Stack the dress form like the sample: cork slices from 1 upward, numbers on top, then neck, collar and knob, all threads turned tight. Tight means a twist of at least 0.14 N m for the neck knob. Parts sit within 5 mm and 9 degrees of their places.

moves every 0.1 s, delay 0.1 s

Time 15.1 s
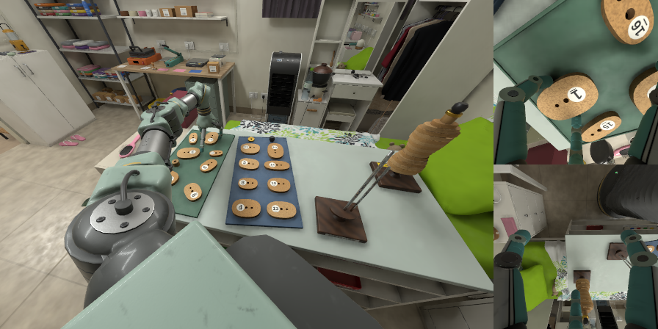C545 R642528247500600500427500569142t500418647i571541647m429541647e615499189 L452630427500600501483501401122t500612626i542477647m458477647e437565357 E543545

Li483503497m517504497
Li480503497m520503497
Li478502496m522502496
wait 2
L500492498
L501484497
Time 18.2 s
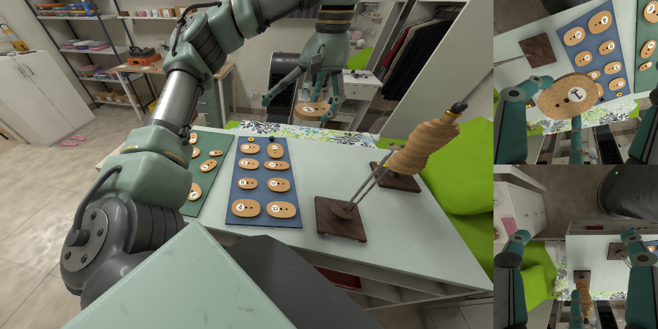C545 R642528247500600500427500569142t500418647i571541647m429541647e614499189 L542547345501600500400501501121t500612626i542478647m458477647e474518354 E543545

L560486452500521499500
L559495453500518500500
L552506458500512499500
L542514466500507499500
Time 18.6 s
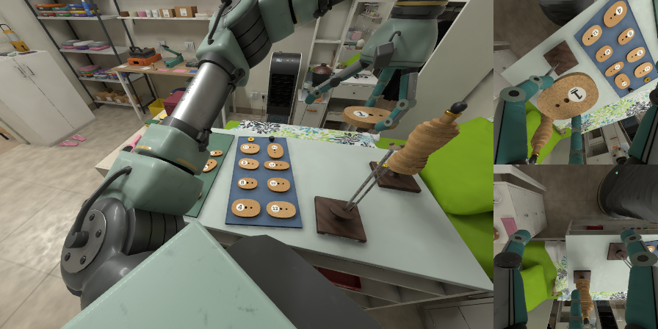C545 R641528247500600500427500569142t500418647i571541647m429541647e614499189 L563543328501600500404501526121t500612626i542478647m458477647e496511344 E543545

L528516476
L516513485
L507506493
L501502497
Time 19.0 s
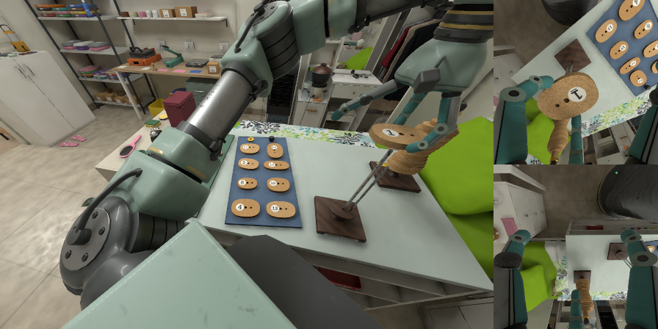C545 R641528247500600500427500569142t500418647i571541647m429541647e614499189 L573548320501600500405501530121t500612626i542478647m458477647e509514338 E543545

hold
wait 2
L498499500500501500500
hold
L498503501500500500500
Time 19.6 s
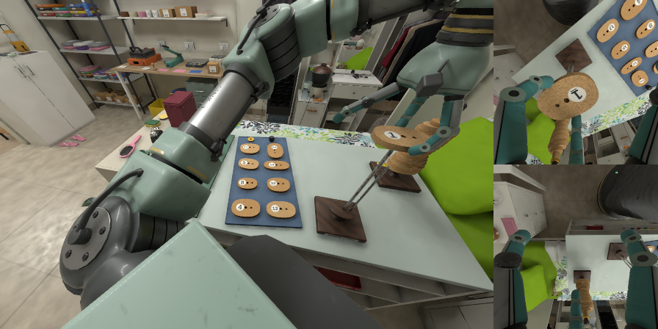C545 R641528247500600500427500569142t500418647i571541647m429541647e614499189 L574548320502600500405502530121t500612626i542478647m458477647e510515338 E543545

L498506501500499500500
L498510501
L499511500
L499511500
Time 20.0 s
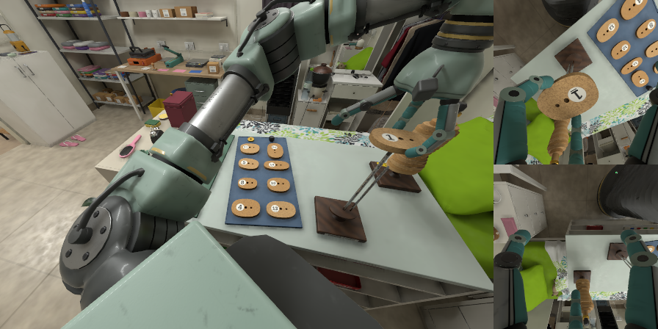C545 R641528247500600500427500569142t500418647i571541647m429541647e614499189 L574550320502600500405502530121t500612626i542478647m458477647e510516339 E543545

L498509499
L498507499
L498506499
hold
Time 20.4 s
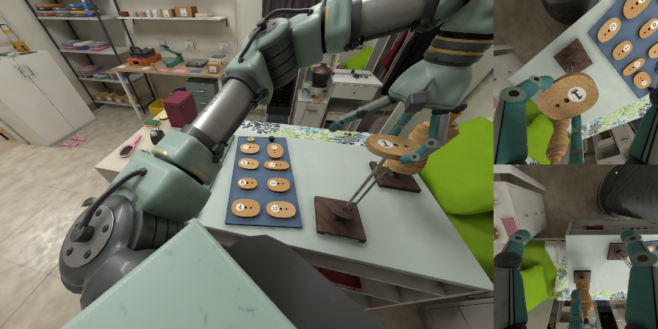C545 R641528247500600500427500569142t500418647i571541647m429541647e614499189 L574554320501600500405501530121t500612626i542478647m458477647e510519340 E543545

L498501500
hold
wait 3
L497499501
L496500501
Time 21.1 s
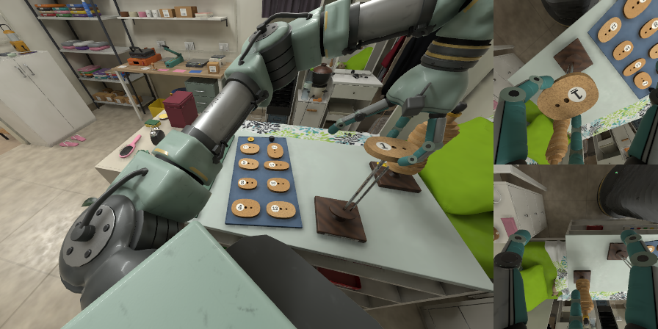C545 R641528247500600500427500569142t500418647i571541647m429541647e614499189 L574556320501600500405502530121t500612626i542478647m458477647e510520341 E543545

hold
Li496500500m503500500
Li494500500m505501500
Li491500499m508501499
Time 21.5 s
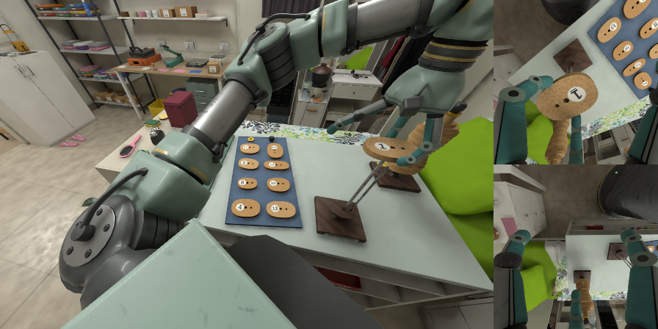C545 R641528247500600500427500569142t500418647i571541647m429541647e614499189 L574556320502600500405502530122t500612626i542477647m458477647e509520341 E543545

Li488500499m511502499
L499503500i485501498m514503498
L499511499i482502497m517503497
L499518499
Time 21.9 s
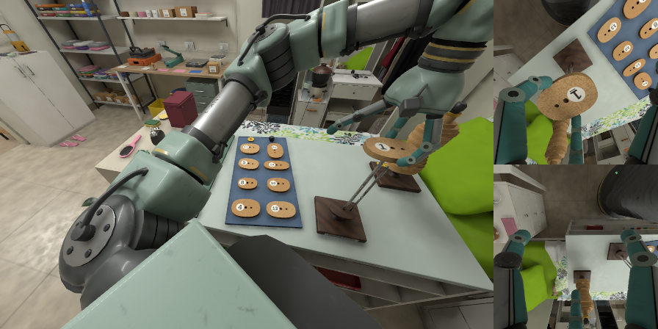C545 R641528247500600500427500569142t500418647i571541647m429541647e614499189 L574557320502600500405502530122t500612626i542476647m458477647e510521341 E543545

L499522500e504523506
L499521500i496502500m504501500e503522506
L498518500i494503500m506501500
L498511500i491505499m509501500
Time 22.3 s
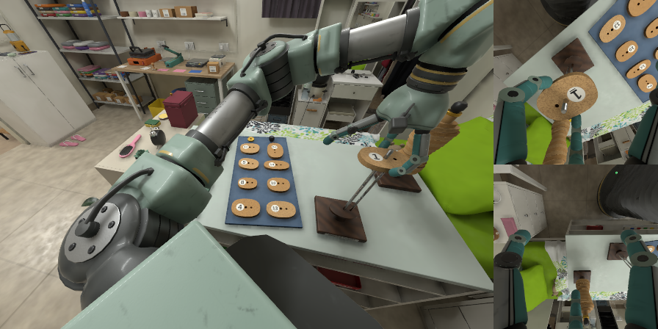C545 R641528247499600500427500569142t500418647i571541647m429541647e614499189 L574564320501600500405502530123t500612626i543476647m458477647e510527343 E543545

L498505499i487505498m512501499
Li484504498m514501499
Li481503497m516502498
L498499500
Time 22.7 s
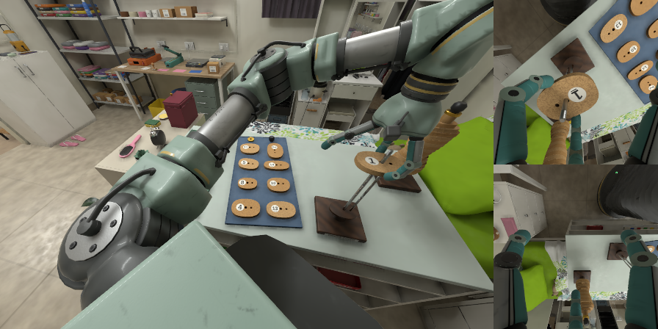C545 R641528247500600500427500569142t500418647i571541647m429541647e614499189 L574567320502600500405502530122t500612626i542479647m458476647e510530344 E543545

hold
L498503500499500497500
L497510501497500492500
L496517501495500485500
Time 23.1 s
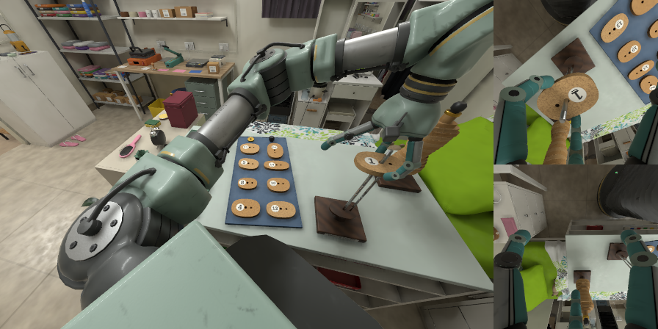C545 R641528247500600500427500569142t500418647i571541647m429541647e614499189 L574567320503600499405503530121t500612626i542479647m458476647e510530345 E543545

L495521501494500481500
L496523501494500479500i496498500m504502499
L496524501493499478500i494497500m506503499
L497527501494500481500i492496500m509504498
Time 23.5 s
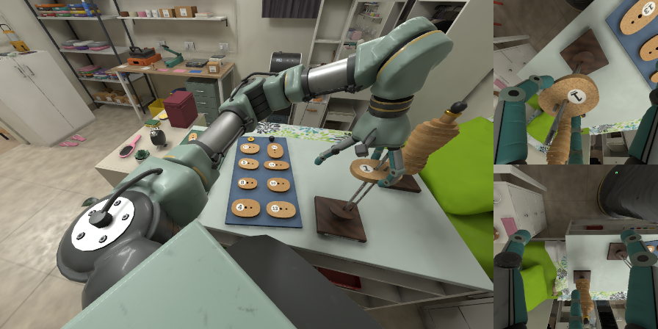C545 R641528247500600500427500569142t500418647i571541647m429541647e614499189 L574575320526596492408527529122t500612626i542478647m458477647e503545352 E543545

L497530500495500485500i488498499m513504498
L498537500i485500499m515503498
L499544500499500496500i482504498m517502498
L499550500
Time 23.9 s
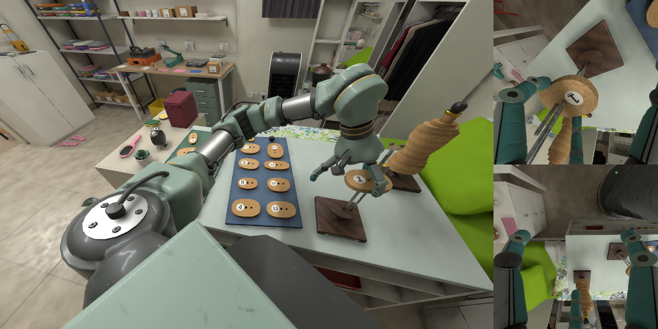C545 R642528247500600500427500569142t500418647i571541647m429541647e614499189 L574587320541590487414543527123t500612626i543474647m459479646e494564355 E543545

L499552500
L499552499
L499552499
L499544499
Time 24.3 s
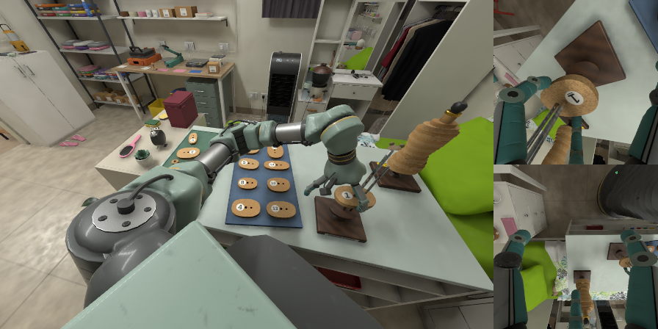C545 R642528247500600500427500569142t500418647i571541647m429541647e614499189 L574605320542590487414544527122t500612626i542475647m459479646e490577354 E543545

L499532500i495504499m503498500
L499520500i492506499m505497501
L499514500i489508498m507496501
L498510500i486507497m510498500
